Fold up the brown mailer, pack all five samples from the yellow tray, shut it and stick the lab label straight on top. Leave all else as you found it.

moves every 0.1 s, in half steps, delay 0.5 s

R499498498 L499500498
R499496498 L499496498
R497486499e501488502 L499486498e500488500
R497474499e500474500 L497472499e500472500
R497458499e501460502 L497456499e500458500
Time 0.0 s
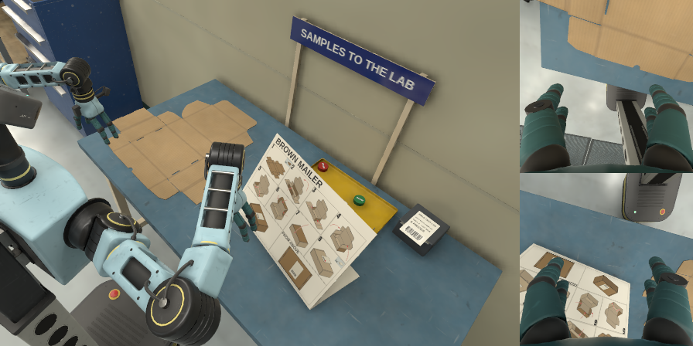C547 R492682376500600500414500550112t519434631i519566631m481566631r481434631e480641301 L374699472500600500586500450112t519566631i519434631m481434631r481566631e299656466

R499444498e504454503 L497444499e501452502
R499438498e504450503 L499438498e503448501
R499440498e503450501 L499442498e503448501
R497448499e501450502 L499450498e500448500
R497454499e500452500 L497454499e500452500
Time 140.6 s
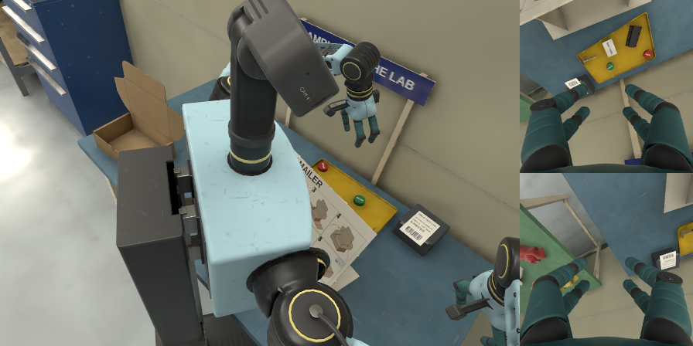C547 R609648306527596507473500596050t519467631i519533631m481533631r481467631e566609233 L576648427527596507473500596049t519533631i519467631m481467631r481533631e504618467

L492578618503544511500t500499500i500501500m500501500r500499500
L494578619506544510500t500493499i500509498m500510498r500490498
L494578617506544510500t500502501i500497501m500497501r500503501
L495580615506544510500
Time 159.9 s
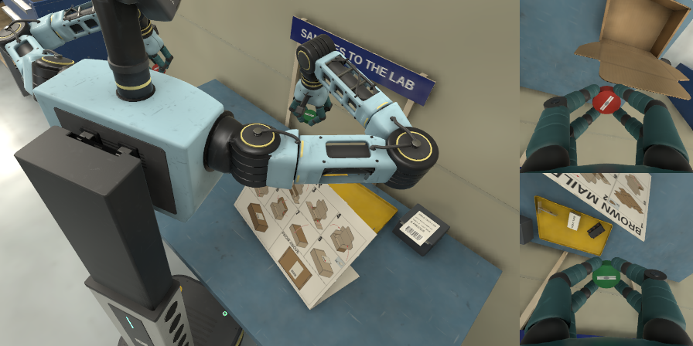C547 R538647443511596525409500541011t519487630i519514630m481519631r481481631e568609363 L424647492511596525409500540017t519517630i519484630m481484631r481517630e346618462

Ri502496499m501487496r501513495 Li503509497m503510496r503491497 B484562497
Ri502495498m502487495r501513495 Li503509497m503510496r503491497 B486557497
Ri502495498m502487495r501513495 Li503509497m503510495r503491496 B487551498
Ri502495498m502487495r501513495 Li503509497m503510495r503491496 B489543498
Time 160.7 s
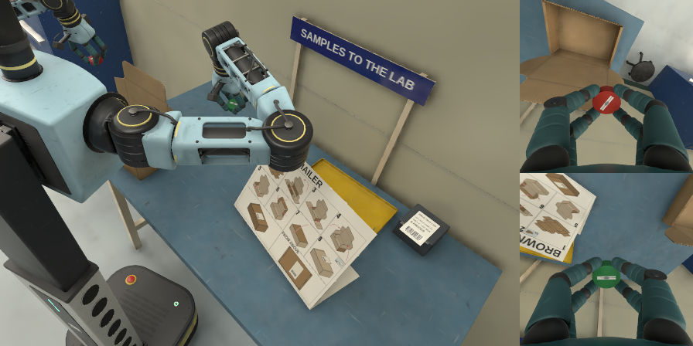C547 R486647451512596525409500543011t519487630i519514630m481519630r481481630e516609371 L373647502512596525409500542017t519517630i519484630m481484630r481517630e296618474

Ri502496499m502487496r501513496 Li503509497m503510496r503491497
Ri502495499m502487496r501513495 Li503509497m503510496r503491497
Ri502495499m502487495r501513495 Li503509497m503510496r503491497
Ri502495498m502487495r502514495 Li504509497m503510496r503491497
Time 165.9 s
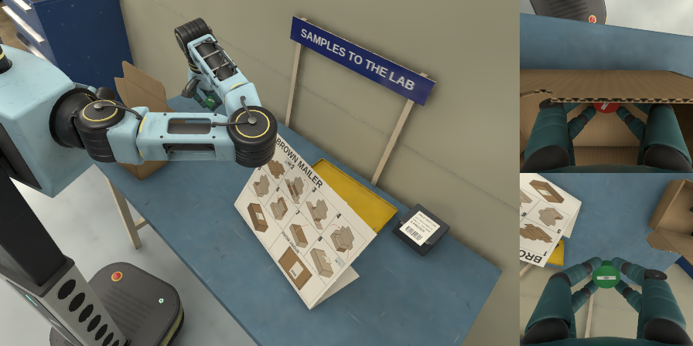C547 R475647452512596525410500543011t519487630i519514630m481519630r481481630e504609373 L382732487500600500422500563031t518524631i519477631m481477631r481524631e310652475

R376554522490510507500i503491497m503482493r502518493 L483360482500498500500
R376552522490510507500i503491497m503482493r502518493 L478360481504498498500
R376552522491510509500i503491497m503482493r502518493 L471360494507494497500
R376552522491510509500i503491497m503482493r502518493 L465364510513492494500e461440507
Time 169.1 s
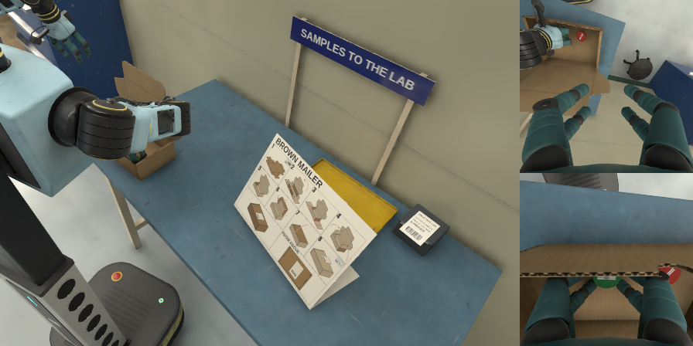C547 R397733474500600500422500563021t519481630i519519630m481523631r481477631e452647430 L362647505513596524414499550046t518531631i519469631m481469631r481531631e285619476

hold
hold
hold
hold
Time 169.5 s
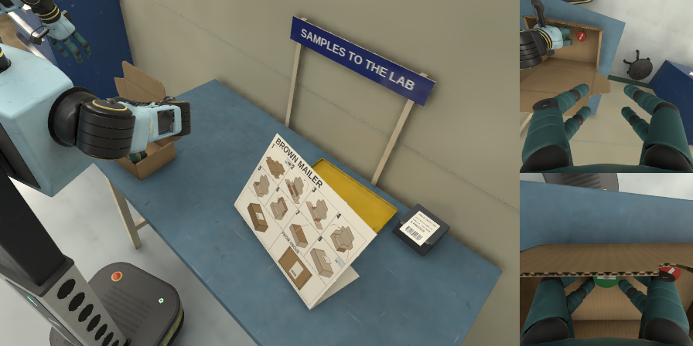C547 R398733474500600500422500563031t518477631i519524631m481524631r481476631e452647430 L362647505513596524414499550046t518531631i519469631m481469631r481531631e285619476

hold
R503500497 L503498497
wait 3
R501458497
R501416497
R502382499
R500374496t500501499i500498499
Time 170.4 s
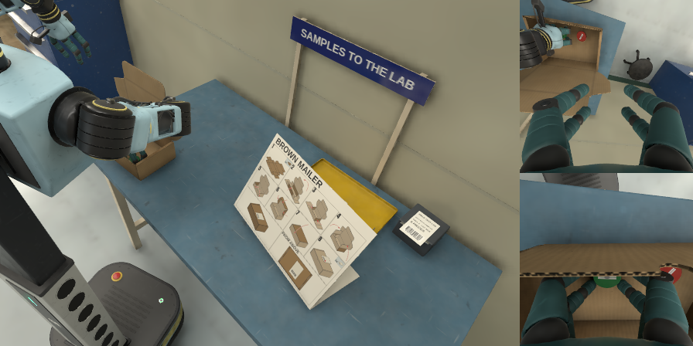C547 R398733474500600500422500563031t519477631i519523631m481523631r481477631e452647430 L362647505513596524414499550046t518531631i519469631m481469631r481531631e285619476

R495372489t500504499i500493498m500495499r500505499e527444516
R490370483t500501500i500499500m500501500r500500501e523442516
R489368476t500503500i500494499m500495499r500506499e520442515
R496368473499498498500t500499501i500502501m500501501r500499501
R520376471499492498500r500499500
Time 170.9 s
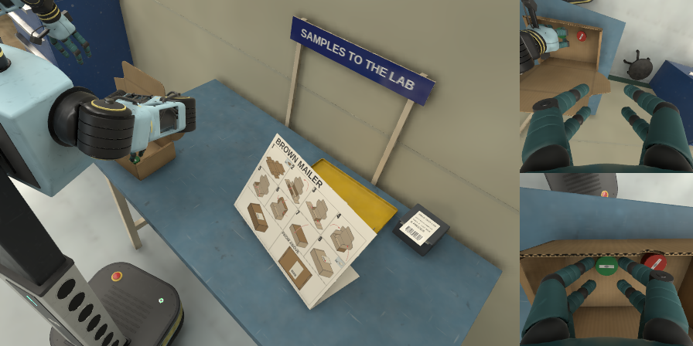C547 R398720474500600501422499563030t519477631i519523631m481523631r481477631e458641431 L362647505513596524414499550046t518531631i519469631m481469631r481531631e285619476

R543390469501484497500
R565412470502472495500i500502500
R581430469504462494500
R590444471506456493500
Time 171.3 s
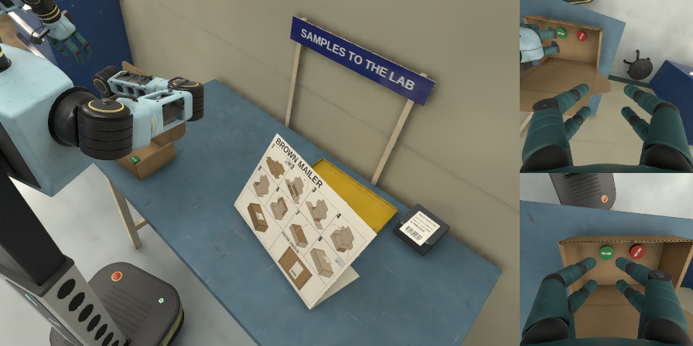C547 R396698472500600501422499563023t519479631i519519630m481521630r481480631e463631433 L362647505513596524414499550046t518531631i519469631m481469631r481531631e285619476

R595452472506454493500
R596454473506454493500
R596456473505454491500e571466434
R596456473505454491500e567462430
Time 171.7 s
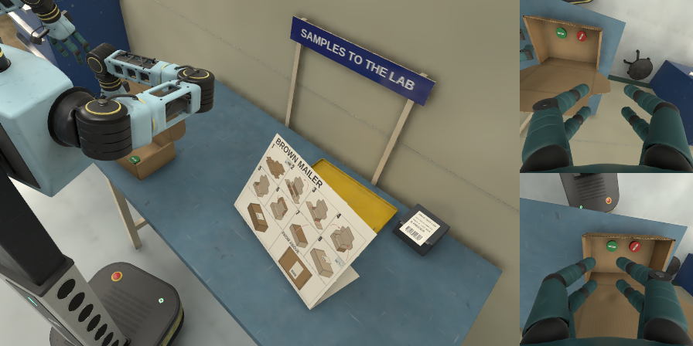C547 R403680467501600503416499554027t519478631i519521631m481522631r481478631e473623430 L362647505513596524414499550046t518531631i519469631m481469631r481531631e285619476

R597456473506454493500
R597458473506454493500
R598456474506454493500
R597458473506454493500
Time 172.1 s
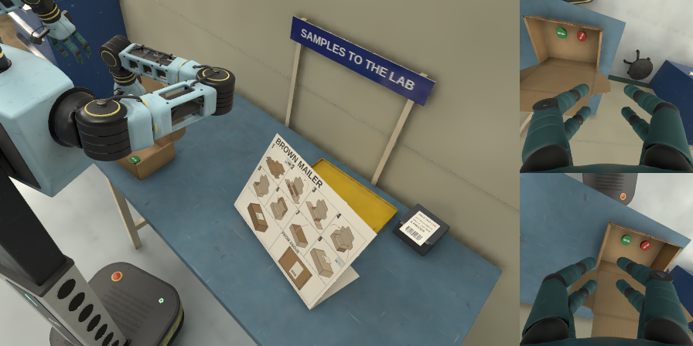C547 R419672463503600508405501530027t519478631i519522631m481522631r481478631e486618420 L362647505513596524414499550046t518531631i519469631m481469631r481531631e285619476

R598456474507454492500
R597456473507454492500
R596456473507454492500
R596456473506456493500
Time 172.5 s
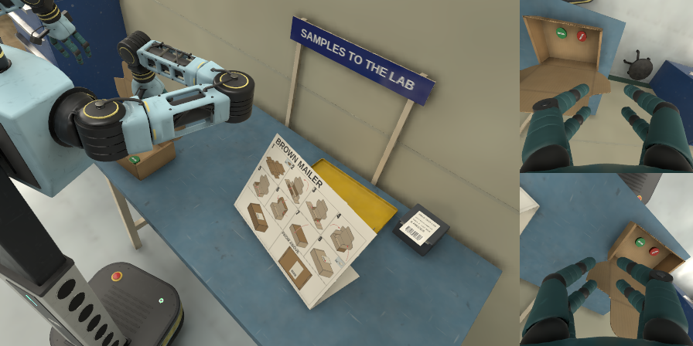C547 R435664459504599512400504503028t519478631i519522631m481522631r481478631e496613405 L362647505513596524414499550046t518531631i519469631m481469631r481531631e285619476

R596458473506456493500
R597456475507456492500
R590460476507456492500
R564470481504470494500
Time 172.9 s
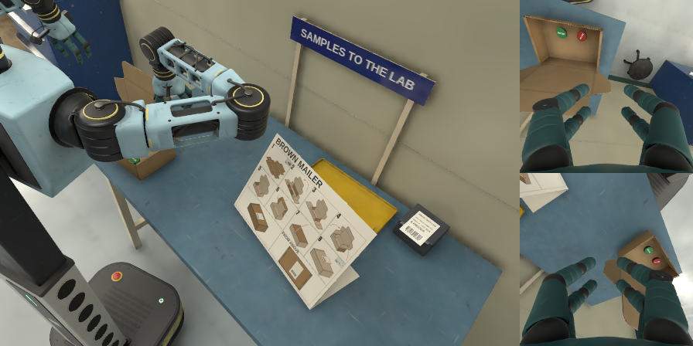C547 R452657455504598518403508477028t519478631i519522631m481522631r481478631e503611387 L362647505513596524414499550046t518531631i519469631m481469631r481531631e285619476

hold
R507496497499496498500
hold
R497500499
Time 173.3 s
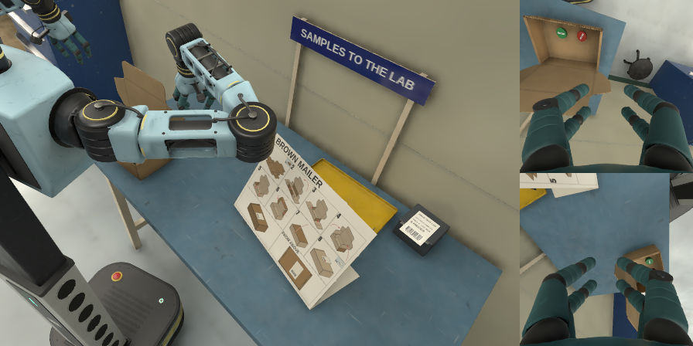C547 R468650451502597523413513452028t519478631i519522631m481522631r481478631e504609370 L362647505513596524414499550046t518531631i519469631m481469631r481531631e285619476

hold
hold
hold
hold
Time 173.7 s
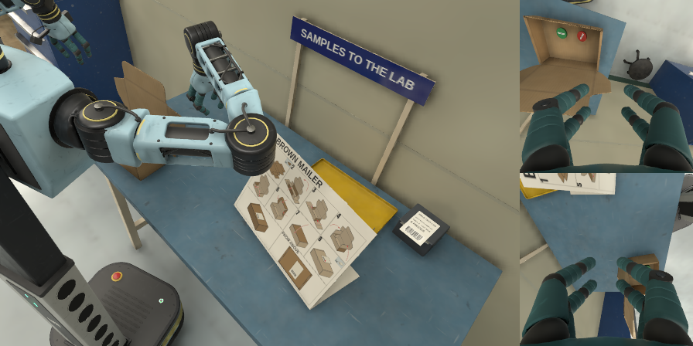C547 R475647449501597524418515444028t519478631i519522631m481522631r481478631e504609367 L363647505513596525414498550046t518531631i519469631m481469631r481531631e285619476

hold
B501498500
B502491500
R498500496 B504482500
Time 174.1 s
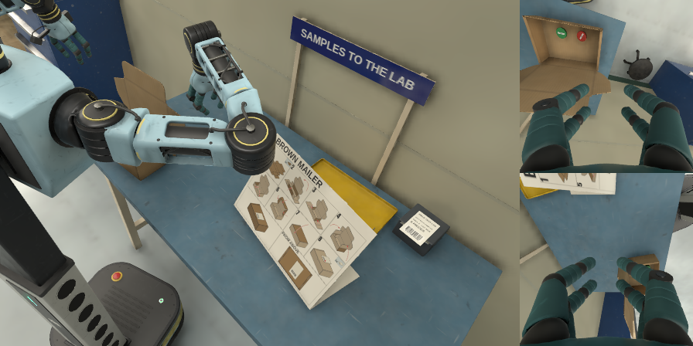C547 R474647449501597524418515444028t519478631i519522631m481522631r481478631e504609367 L362647505513596525414498550046t518531631i519469631m481469631r481531631e285619476

B507472500
B510462500
R509502496 B512453500
B514447500
B515441500
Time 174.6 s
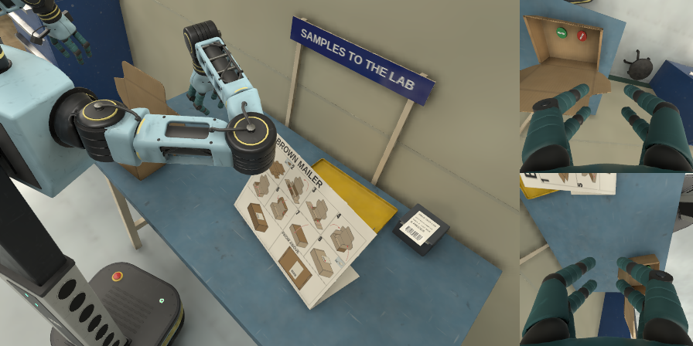C547 R476647449502597524418515444028t519478631i519522631m481522631r481478631e507609367 L364647505513596524414499550046t518531631i519469631m481469631r481531631e288619475

B516437500
B517434500
B517433500
B517433500
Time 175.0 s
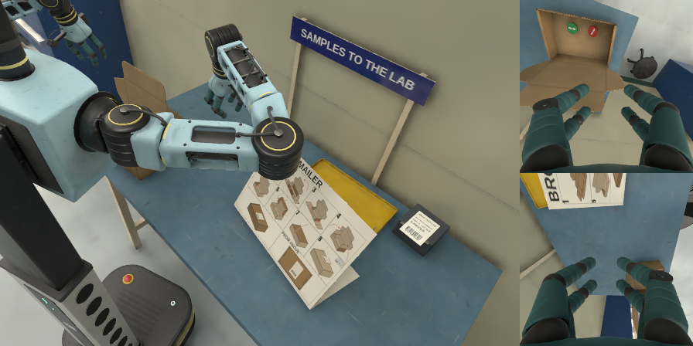C547 R493647446501597524418515444028t519478631i519522631m481522631r481478631e525609363 L381647502513596524414499550046t518531631i519469631m481469631r481531631e307619472

B516434500
B516438500
B515443500
L495500498 B513450500
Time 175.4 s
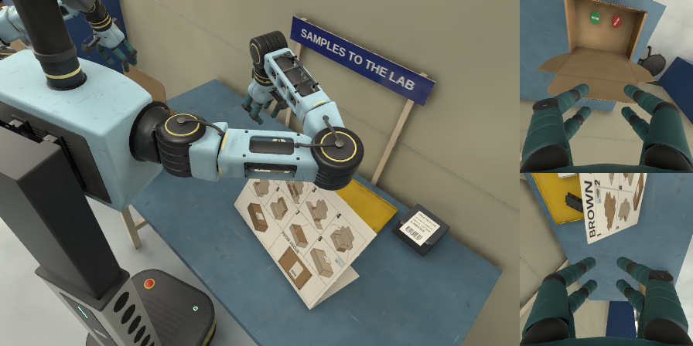C547 R519647441501597524418515444028t519478631i519522631m481522631r481478631e552609358 L407647497513596525414499550046t518531631i519469631m481469631r481531631e333619467

B511457500
B509465500
B506474500
B504485500
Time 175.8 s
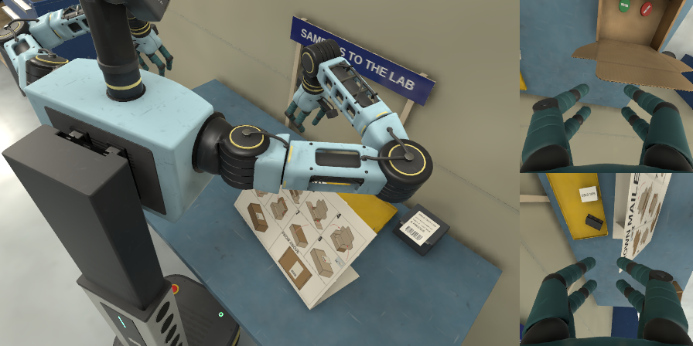C547 R547647435501597524418515444028t519478631i519522631m481522631r481478631e578609353 L435647491512596525414498550046t518531631i519469631m481469631r481531631e359619462

hold
hold
hold
hold
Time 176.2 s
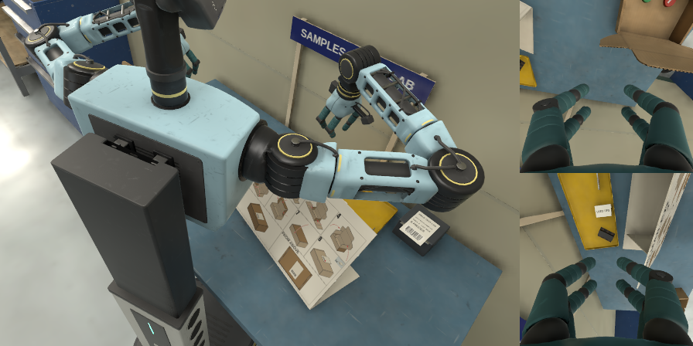C547 R564647432501597524418515444028t519478631i519522631m481522631r481478631e594609350 L452647488512596525414498550046t518531631i519469631m481469631r481531631e375619459

hold
R533528480498498501500
R557556465496498502500
R577578451495498503500
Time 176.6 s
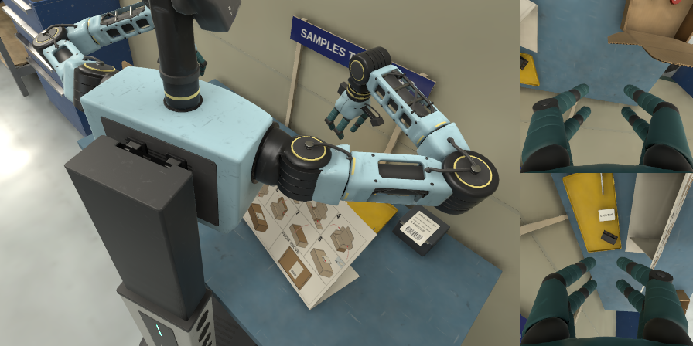C547 R565647432501597524418515444028t519478631i519522631m481522631r481478631e595609350 L454647488513596525414498550046t518531631i519469631m481469631r481531631e376619459

R581582447495498503500
R584582448493496503500
R582584449492496502500
R583586451494496501500
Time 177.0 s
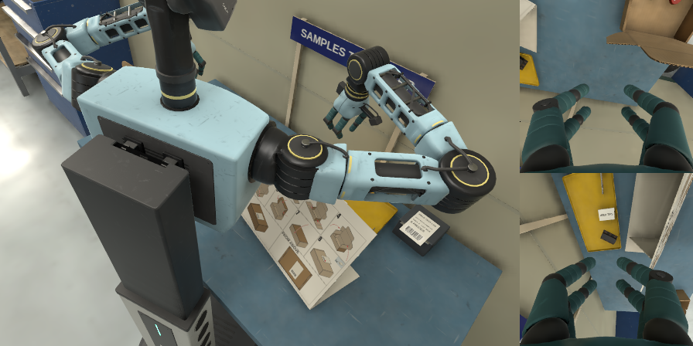C547 R568649431501597523419514444028t519478631i519522631m481522631r481478631e595610346 L454647488513596524414498550046t518531631i519469631m481469631r481531631e376619459

R579588452494498501500
R570594457494498501500
R558602462494498501500
R542612472494498501500
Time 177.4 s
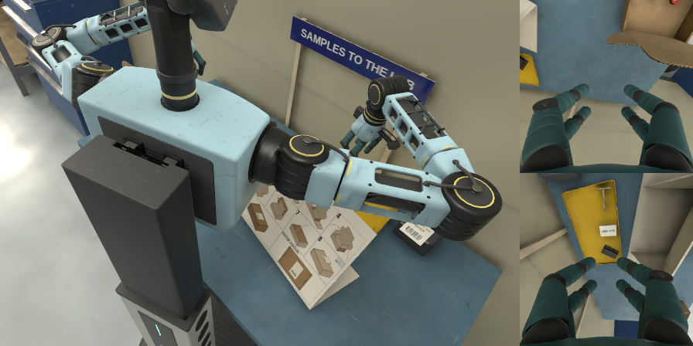C547 R582663422498598520420510441028t519478631i519522631m481522631r481478631e592611335 L454647488513596525414498550046t518531631i519469631m481469631r481531631e376619459

R527620481494498501500
R511626490494496501500
R503626497494496501500
R498626501494496501500
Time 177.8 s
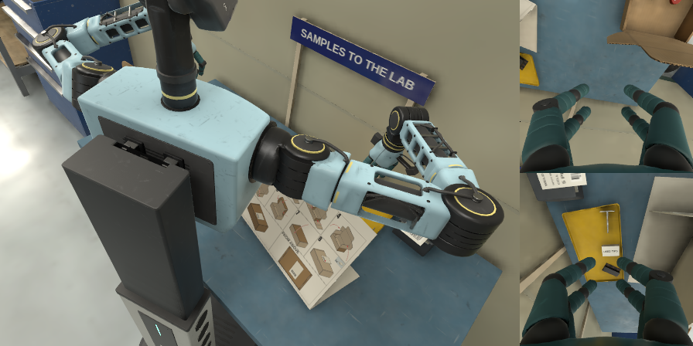C547 R595679415496599516421506440028t519478631i519522631m481522631r481478631e591612331 L454647488513596525414498550046t518531631i519469631m481469631r481531631e376619459

R496620500495498503500e510538559
R496586500
hold
hold
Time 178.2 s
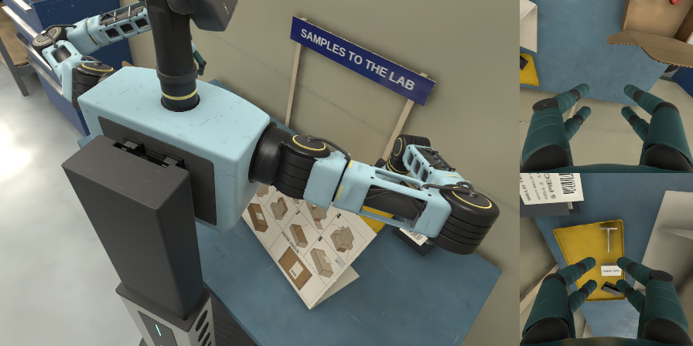C547 R600700412494599511422503438028t519478631i519522631m481522631r481478631e592616337 L454647488513596525414498550046t518531631i519469631m481469631r481531631e376619459

hold
hold
hold
hold
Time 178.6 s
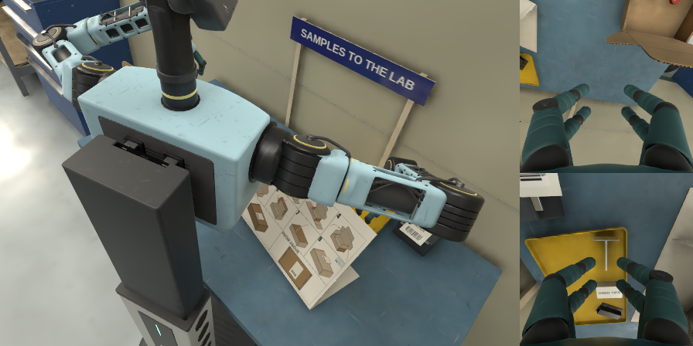C547 R600719411492599508423499437028t519478631i519522631m481522631r481478631e594621344 L454647488512596525414498550046t518531631i519469631m481469631r481531631e376619459

R499498503
R497498503
R497498503
hold
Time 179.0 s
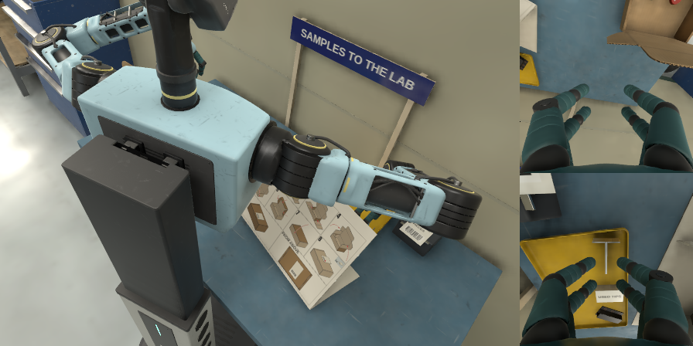C547 R600719411493599508422500437028t519478631i519522631m481522631r481478631e594621344 L454647488512596525414498550046t518531631i519469631m481469631r481531631e376619459

hold
hold
R499520498
R501542497
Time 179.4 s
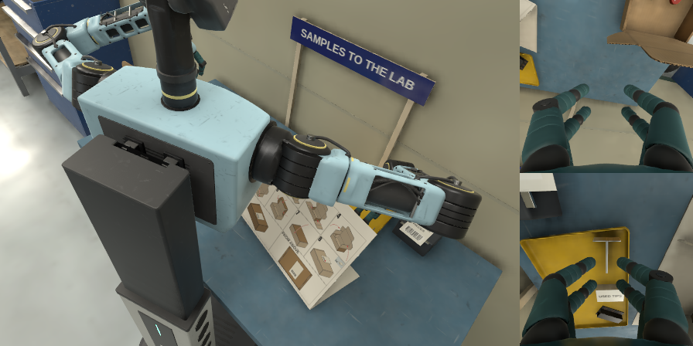C547 R600719412493599508422500437028t519478631i519522631m481522631r481478631e594621345 L454647488512596525414498550046t518531631i519469631m481469631r481531631e376619459

R501560497
R500560500t500501500m500499500
R497552499t500505499i500495499m500494499r500505499
R499540498t500502500i500498500m500497500r500502500
R499522498t500504499i500494499m500494499r500506499
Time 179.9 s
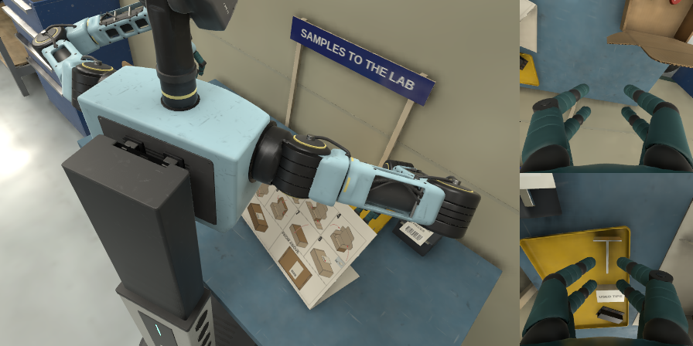C547 R600722412493599508422500437028t519478631i519522631m481522631r481478631e594622346 L454647488513596525414498550046t518531631i519469631m481469631r481531631e376619459

Rt500499500i500500501m500501500r500500501
hold
Rt500504501i500496501m500496501r500503501
Rt500504500i500495500m500496500r500505500
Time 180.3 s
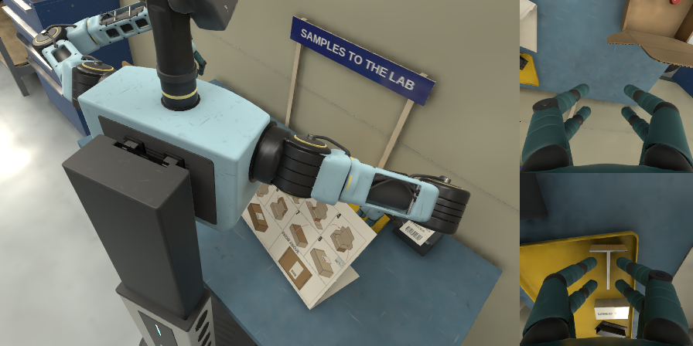C547 R600731412492599508422499437022t519481631i519520631m481519631r481480630e593627351 L454647488512596525414498550046t518531631i519469631m481469631r481531631e376619459

Rt500505500i500494500m500495500r500506500
Rt500506500i500494500m500495500r500506500
Ri500495500m500495500r500505500
Rt500505500i500494500m500495500r500505500
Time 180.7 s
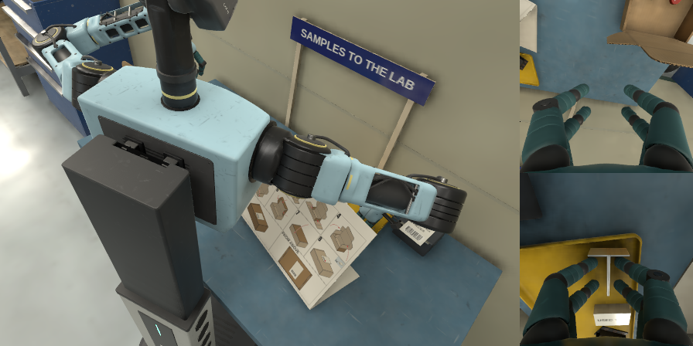C547 R600733412493599508422500437020t519482631i519518631m481518631r481481631e593627351 L454647488512596525414498550046t518531631i519469631m481469631r481531631e376619459

Rt500506500i500494500m500495500r500505500
R497500499t500506500i500494500m500495500r500505500
Rt500502499i500497499m500499499r500502499
Rt500505497i500491496m500493497r500507497
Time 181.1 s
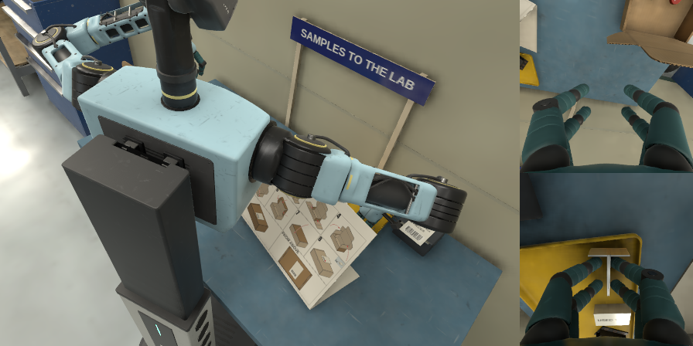C547 R600733412493599508422500437006t519489631i519511631m481512631r481488631e593627351 L454647488512596525414498550046t518531631i519469631m481469631r481531631e376619459

Rt500509495i500485492m500487493r500513493
R499500498t500511494i500482491m500484492r500516492
R499494498i500483491
R499468498
